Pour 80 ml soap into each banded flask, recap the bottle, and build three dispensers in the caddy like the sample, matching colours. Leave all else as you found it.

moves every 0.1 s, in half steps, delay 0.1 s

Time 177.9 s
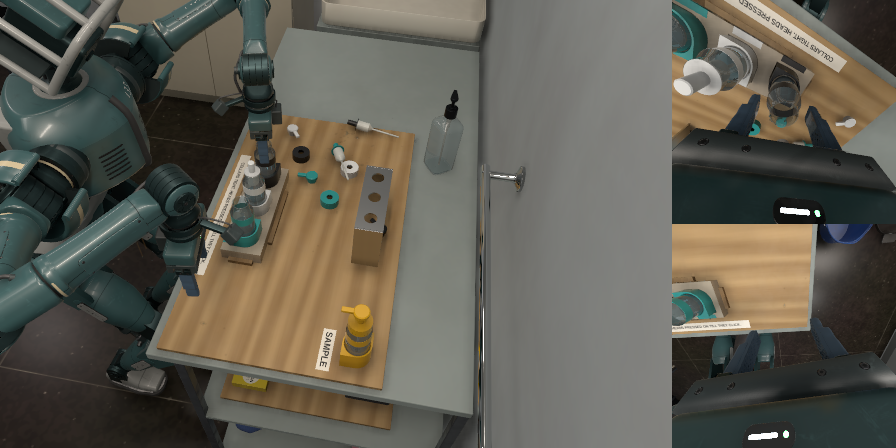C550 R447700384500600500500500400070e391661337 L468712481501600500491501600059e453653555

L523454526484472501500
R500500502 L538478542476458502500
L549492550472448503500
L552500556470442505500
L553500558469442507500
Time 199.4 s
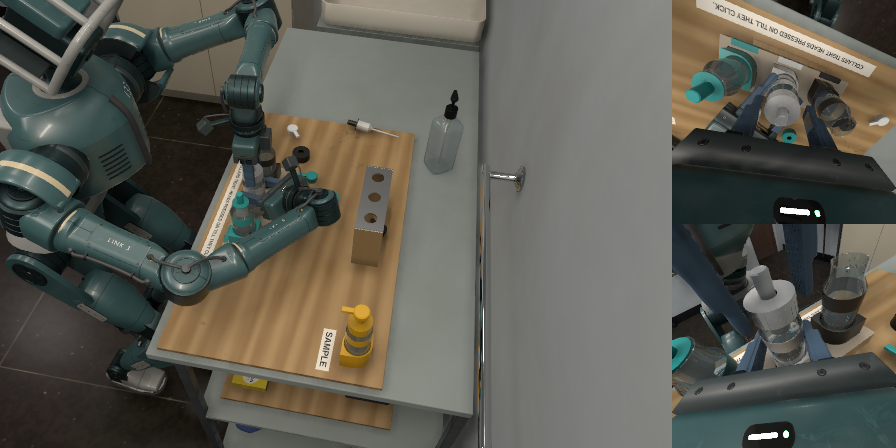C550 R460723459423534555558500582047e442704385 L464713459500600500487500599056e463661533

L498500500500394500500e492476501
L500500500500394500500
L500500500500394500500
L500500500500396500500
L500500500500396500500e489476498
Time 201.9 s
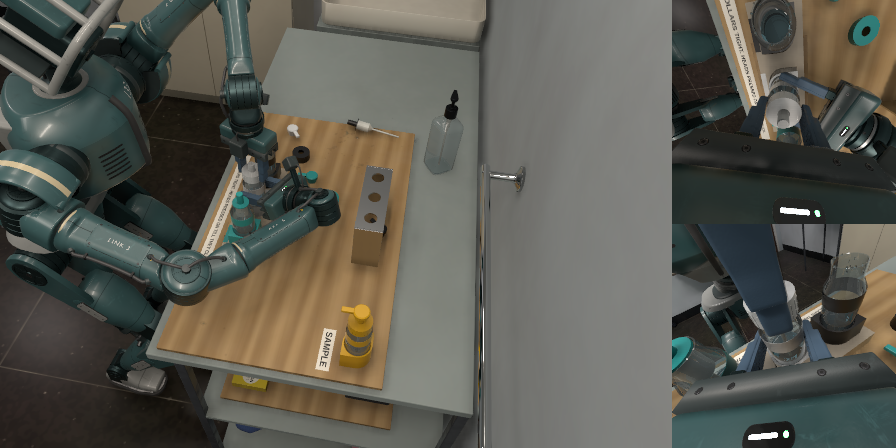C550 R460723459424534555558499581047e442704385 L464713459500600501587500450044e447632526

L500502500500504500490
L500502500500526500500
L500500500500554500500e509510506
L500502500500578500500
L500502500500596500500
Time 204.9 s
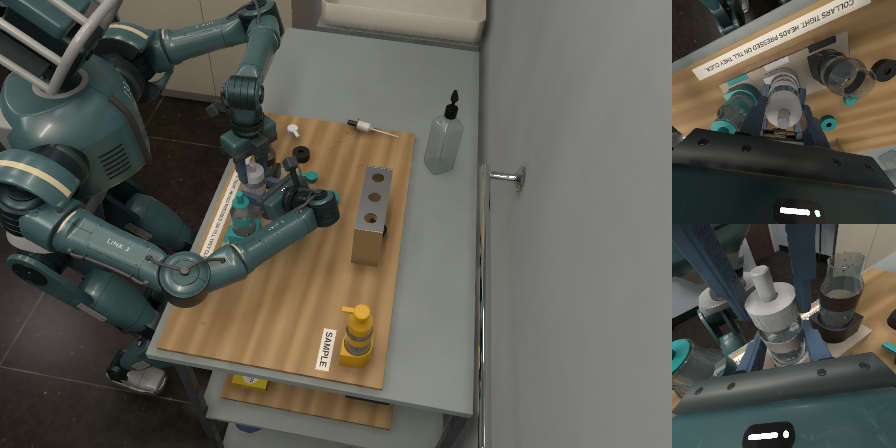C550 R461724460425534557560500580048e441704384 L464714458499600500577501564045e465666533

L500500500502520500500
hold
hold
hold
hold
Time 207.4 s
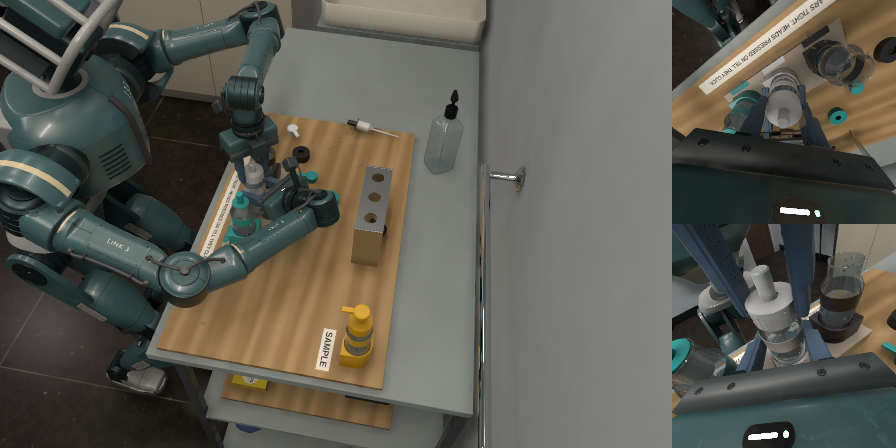C550 R461724460425534556560499580048e442704384 L464714458499600500581500559044e465667532

L500500502500504500500
hold
hold
hold
hold
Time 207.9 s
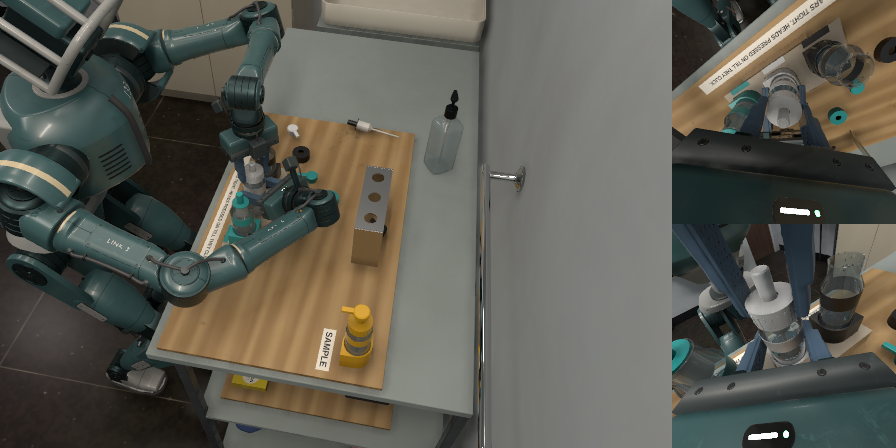C550 R461724460425534556560500580048e442704384 L464714458499600500581501558044e465667533

hold
hold
hold
hold
hold
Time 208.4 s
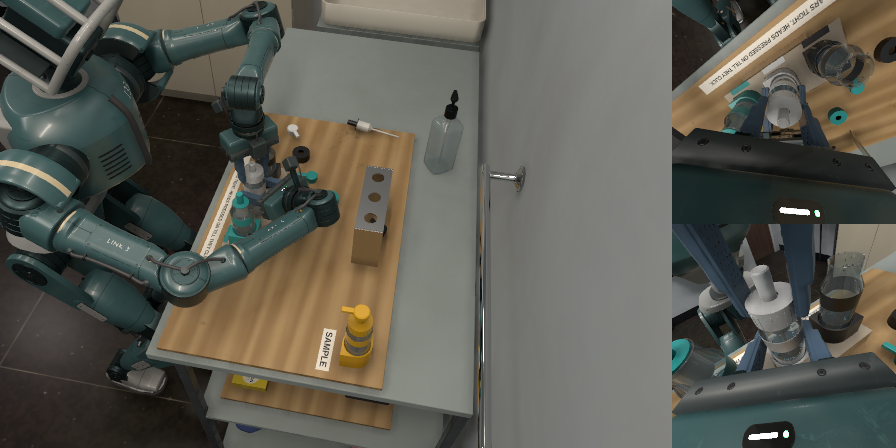C550 R461724460425534556560500580048e442704384 L464714458499600500581501558044e465667533

hold
hold
hold
hold
hold
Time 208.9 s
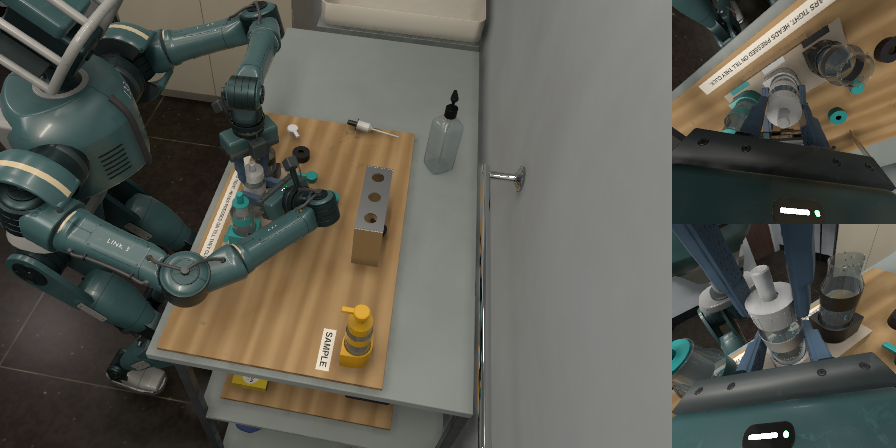C550 R461724460425534556560500580048e442704384 L464714458499600500581501558044e465667533

hold
hold
hold
hold
hold
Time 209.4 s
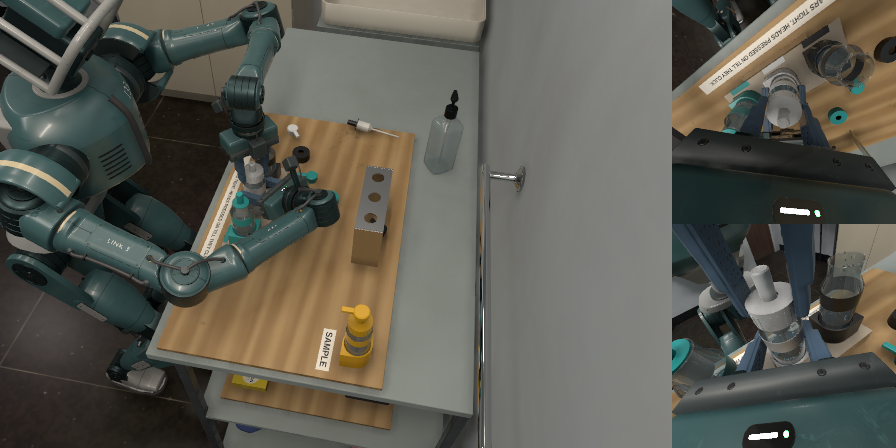C550 R461724460425534556560500580048e442704384 L464714458499600500581501558044e465667533

hold
hold
hold
hold
hold
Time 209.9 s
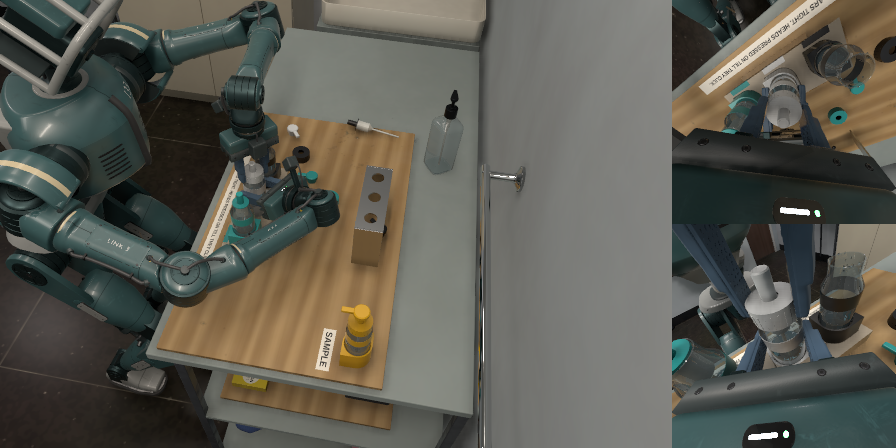C550 R461724460425534556560500580048e442704384 L464714458499600500581501558044e465667533

hold
hold
hold
hold
hold
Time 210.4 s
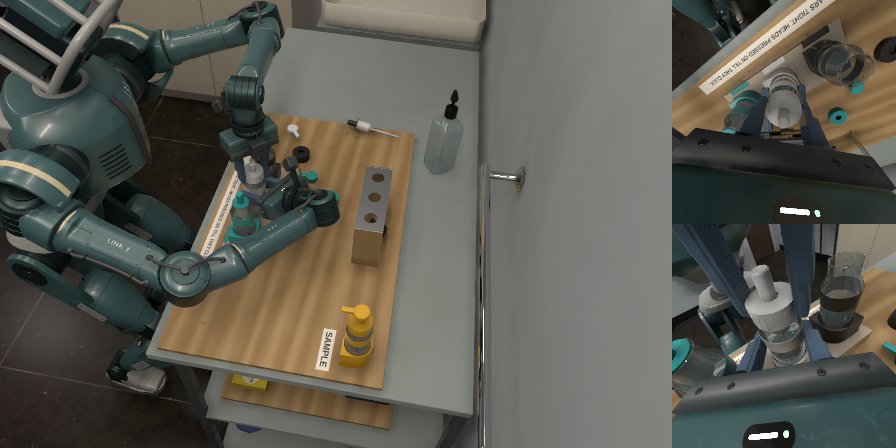C550 R461724460425534556560500580048e442704384 L464714458499600500581501558044e465667533

hold
hold
hold
hold
hold
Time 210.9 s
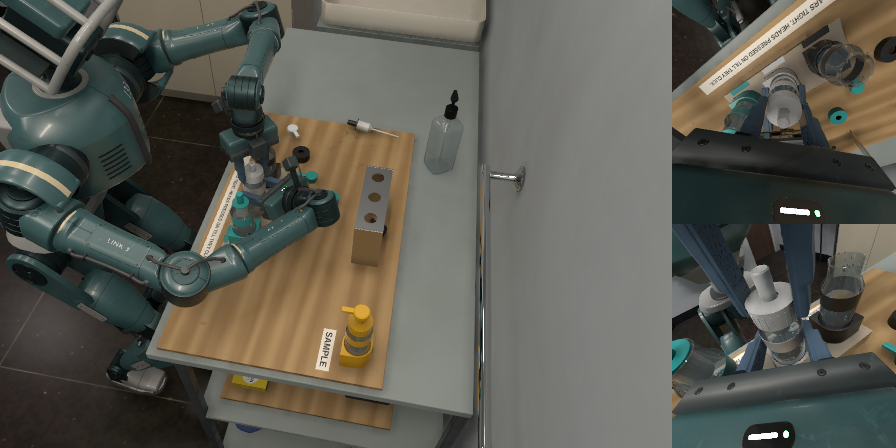C550 R461724460425534556560500580048e442704384 L464714458499600500581501558044e465667533

hold
hold
hold
hold
hold
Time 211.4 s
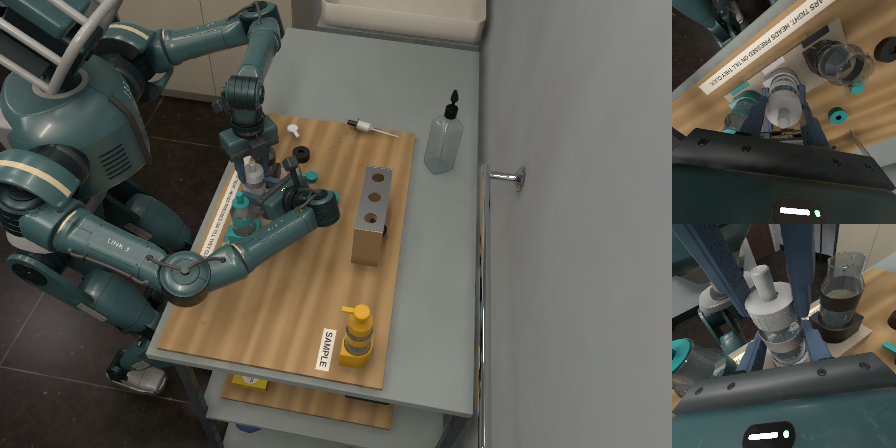C550 R461724460425534556560500580048e442704384 L464714458499600500581501558044e465667533

hold
hold
hold
hold
hold
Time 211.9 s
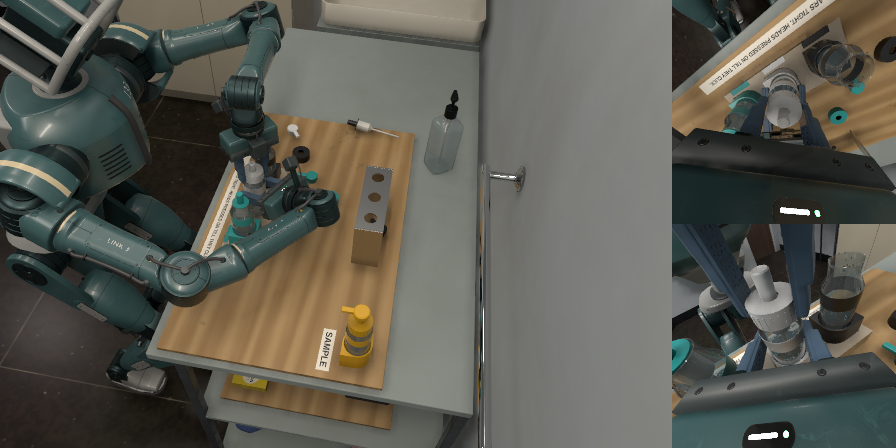C550 R461724460425534556560500580048e442704384 L464714458499600500581501558044e465667533

hold
hold
hold
hold
hold
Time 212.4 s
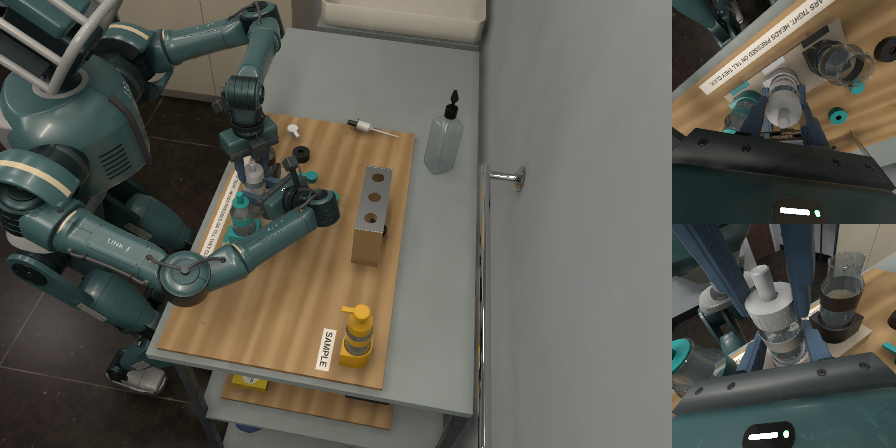C550 R461724460425534556560500580048e442704384 L464714458499600500581501558044e465667533

hold
hold
hold
hold
hold
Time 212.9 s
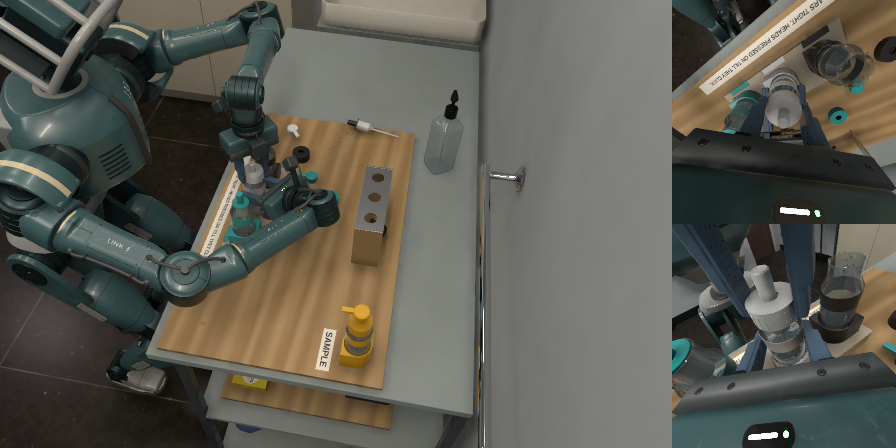C550 R461724460425534556560500580048e442704384 L464714458499600500581501558044e465667533

hold
hold
hold
hold
hold
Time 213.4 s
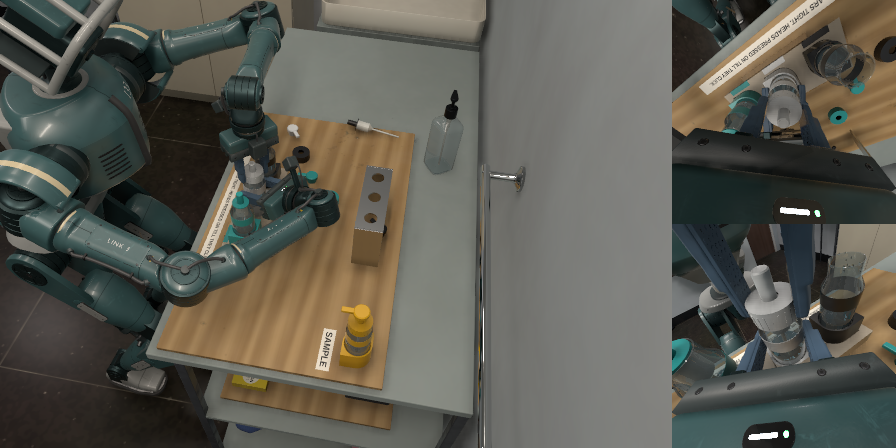C550 R461724460425534556560500580048e442704384 L464714458499600500581501558044e465667533

hold
hold
hold
hold
hold
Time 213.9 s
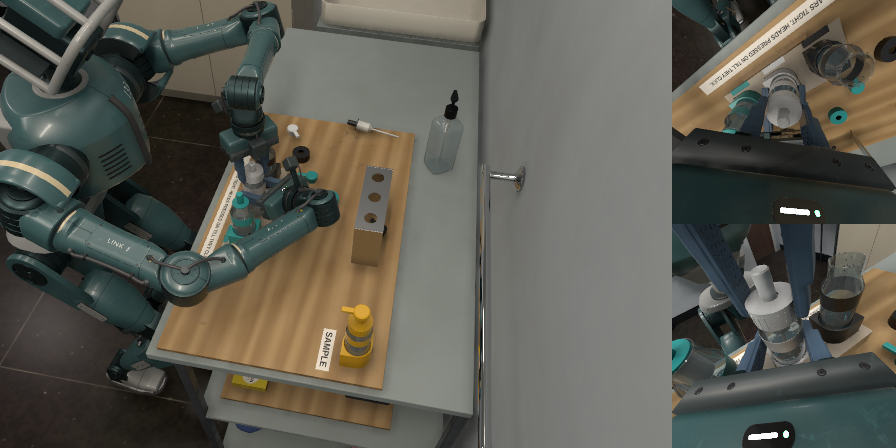C550 R461724460425534556559500580048e442704384 L464714458499600500581501558044e465667533

hold
hold
hold
hold
hold
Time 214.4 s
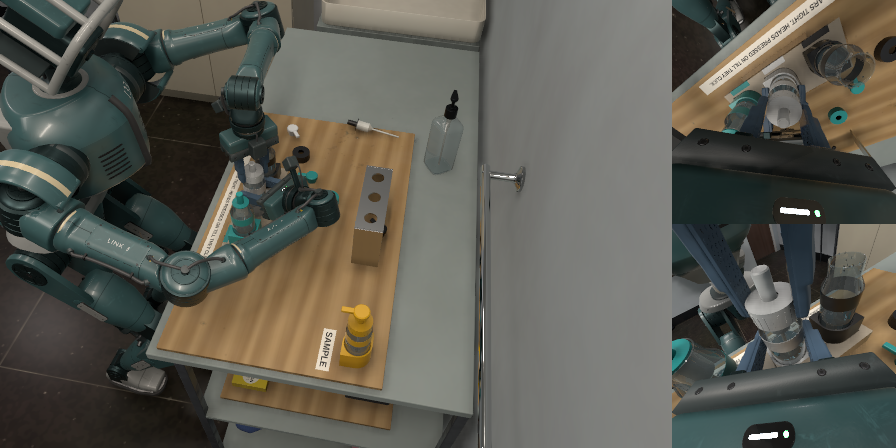C550 R461724460425534556559500580048e442704384 L464714458499600500581501558044e465667533

hold
hold
hold
hold
hold
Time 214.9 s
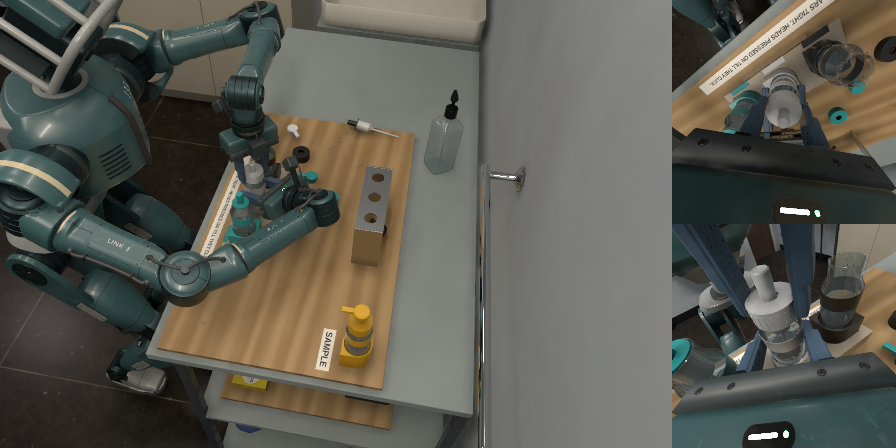C550 R461724460425534556559500580048e442704384 L464714458499600500582501558044e465667533

hold
hold
hold
hold
hold
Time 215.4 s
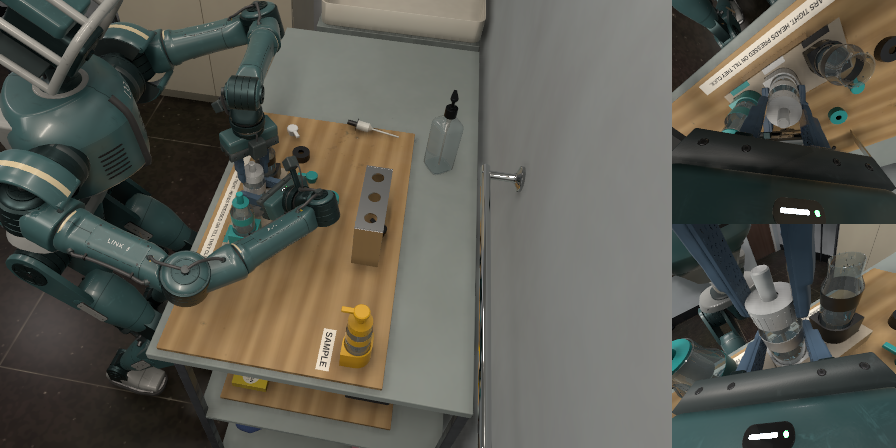C550 R461724460425534556559500580048e442704384 L464714458499600500582501558044e465667533

hold
hold
hold
hold
hold
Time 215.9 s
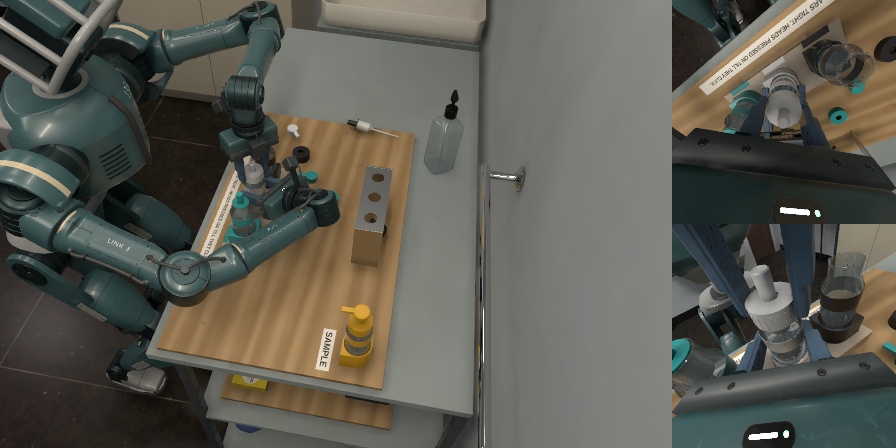C550 R461724460425534556559500580048e442704384 L464714458499600500582501558044e465667533

hold
hold
hold
hold
hold
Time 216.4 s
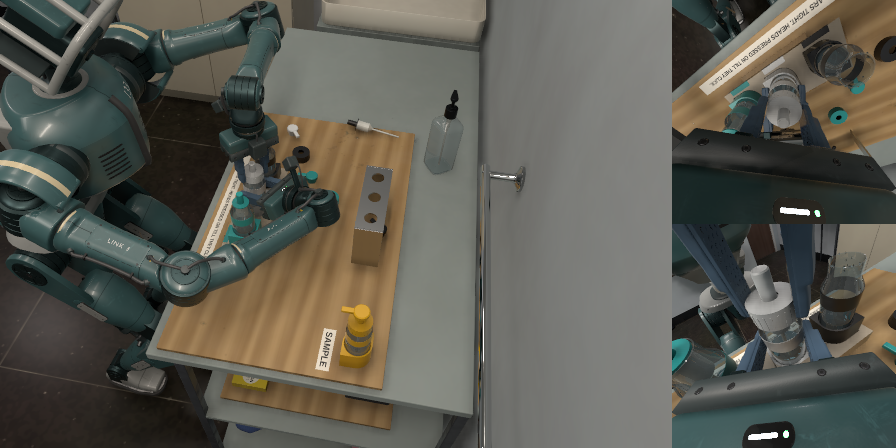C550 R461724460424534556559500580048e442704384 L464714458499600500582501558044e465667533

hold
hold
hold
hold
hold
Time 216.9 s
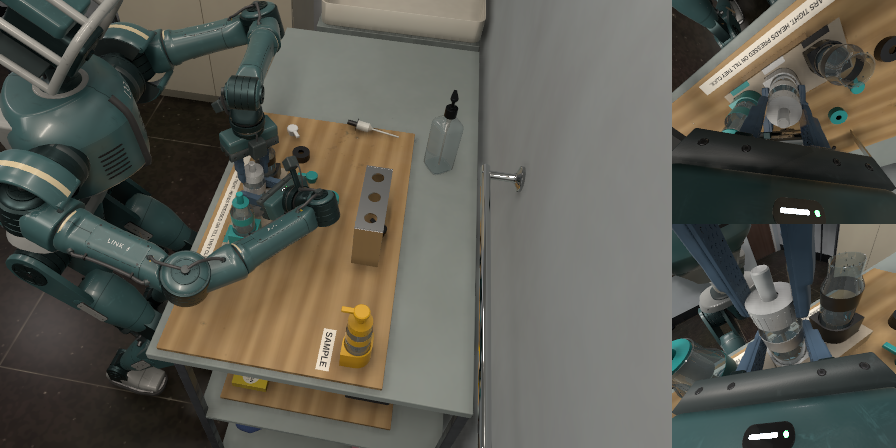C550 R461724460424534556559500580048e442704384 L464714458499600500582501558044e465667533

hold
hold
hold
hold
hold
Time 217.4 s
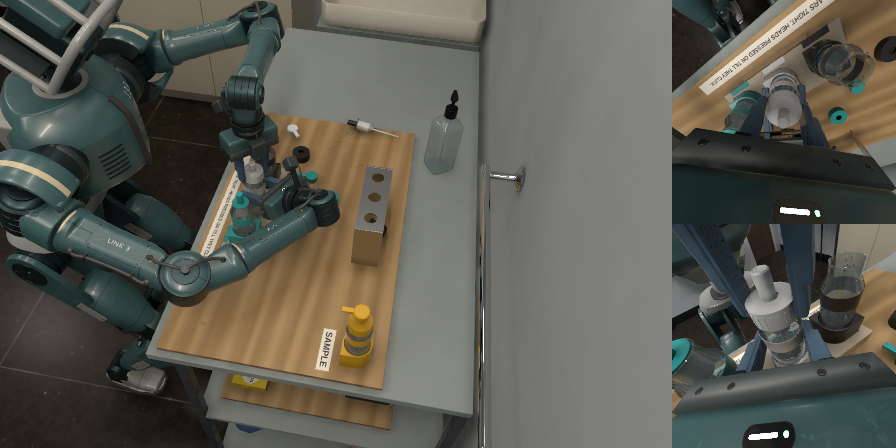C550 R461724460424534556559500580048e442704384 L464714458499600500582501558044e465667533

hold
hold
hold
hold
hold
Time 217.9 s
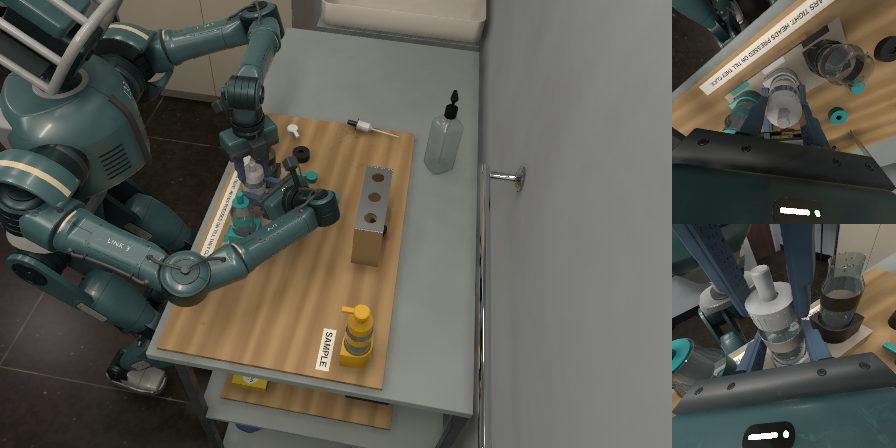C550 R461724460424534556559500580048e442704384 L464714458499600500582501558044e465667533

hold
hold
hold
hold
hold
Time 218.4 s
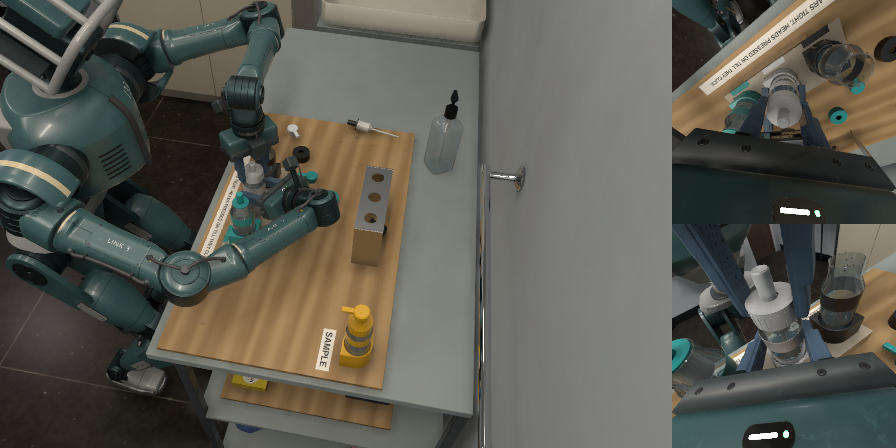C550 R461724460424534556559500580048e442704384 L464714458499600500582501558044e465667533

hold
hold
hold
hold
hold
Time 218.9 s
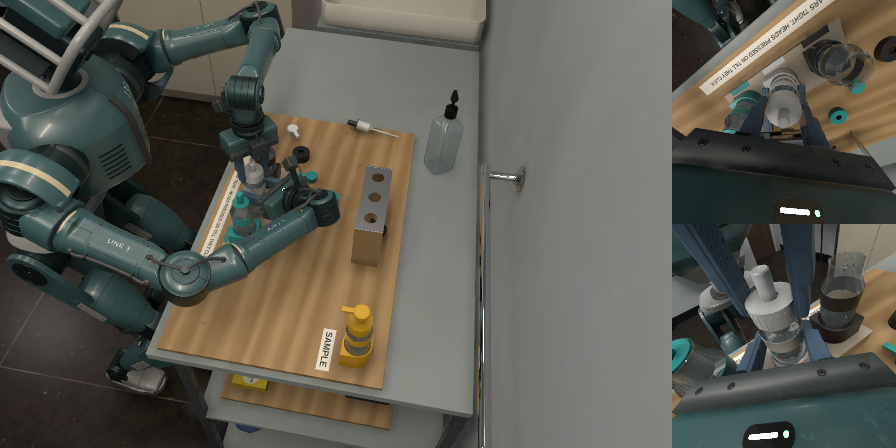C550 R461724460424534556559500581048e442704384 L464714458499600500582501558044e465667533

hold
hold
hold
hold
hold
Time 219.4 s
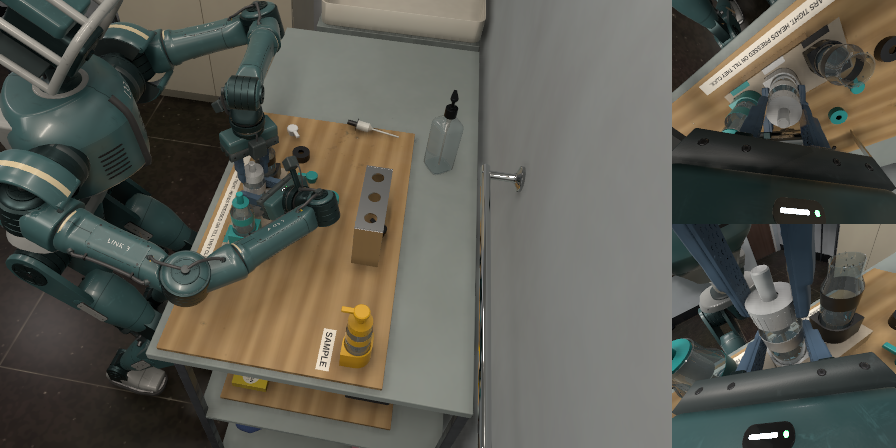C550 R461724460424534556559500581048e442704384 L464714458499600500582501558044e465667533

hold
hold
hold
hold
hold
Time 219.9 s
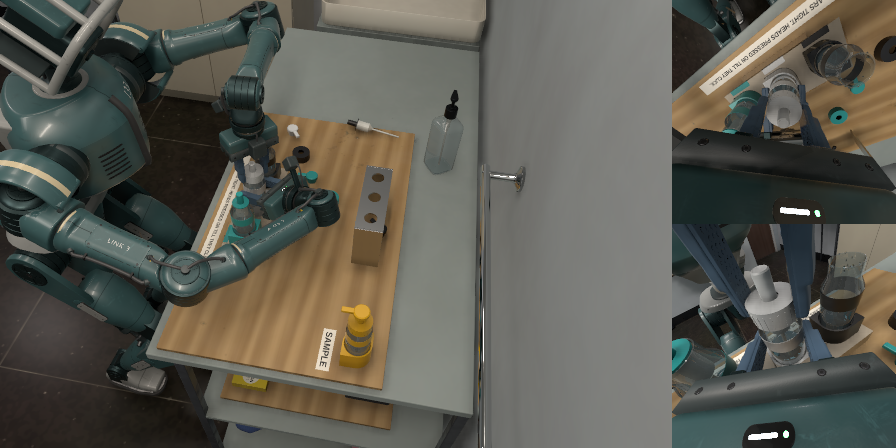C550 R461724460424534556559500581048e442704384 L464714458499600500582501558044e465667533

hold
hold
hold
hold
hold
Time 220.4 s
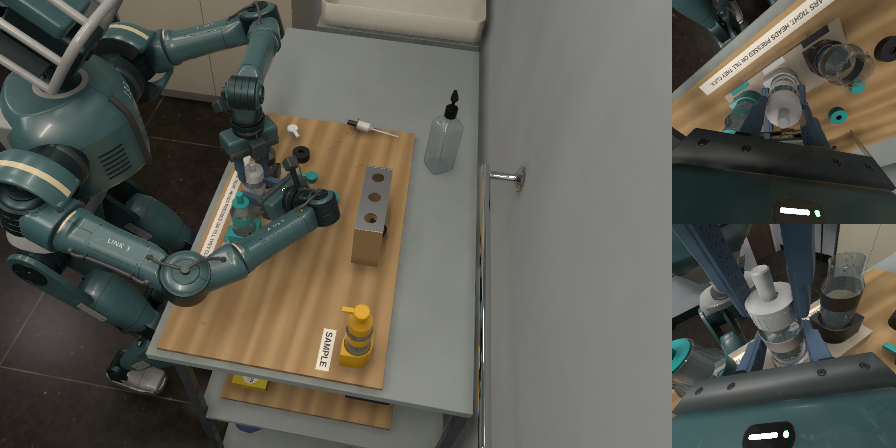C550 R461724460424534556559500581048e442704384 L464714458499600500582501558044e465667533

hold
hold
hold
hold
hold
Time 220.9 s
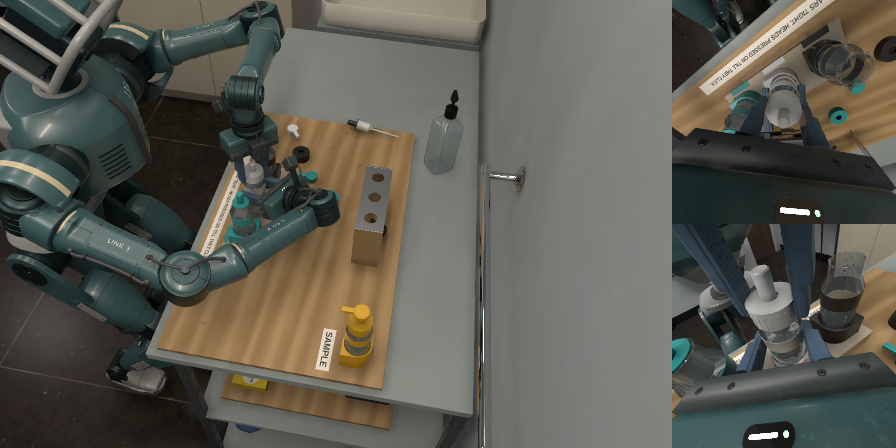C550 R461724460424534556559500581048e442704384 L464714458499600500582501558044e465667533

hold
hold
hold
hold
hold
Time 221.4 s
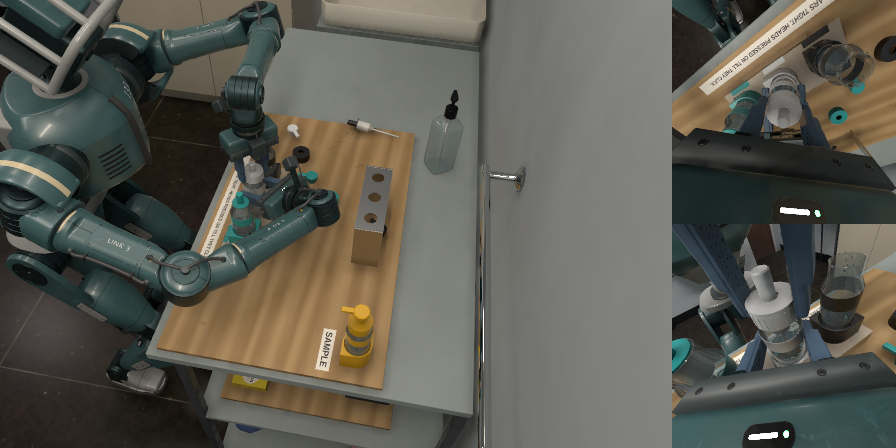C550 R461724460424534556559500581048e442704384 L464714458499600500582501558044e465667533

hold
hold
hold
hold
hold
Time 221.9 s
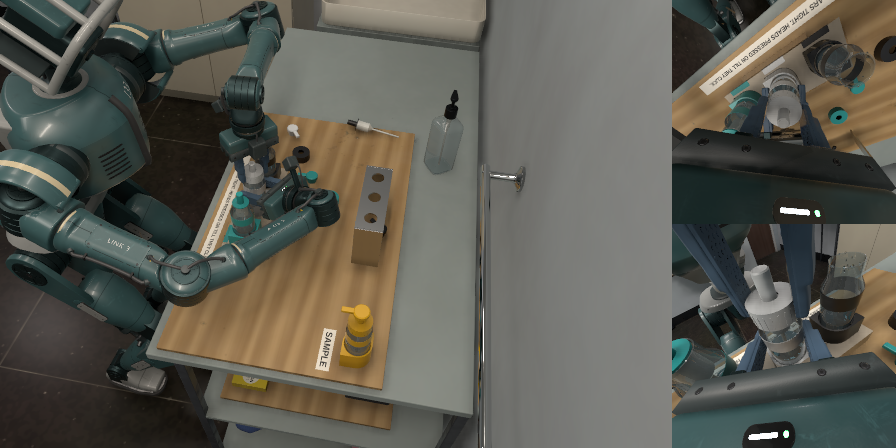C550 R461724460424534556559500581048e442704384 L464714458499600500582501558044e465667533

hold
hold
hold
hold
hold
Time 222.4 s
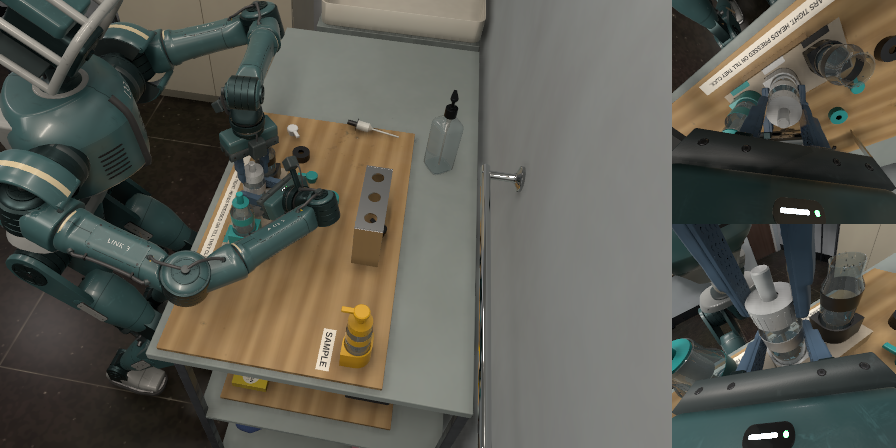C550 R461724460424534556559500581048e442704384 L464714458499600500582501558044e465667533

hold
hold
hold
hold
hold
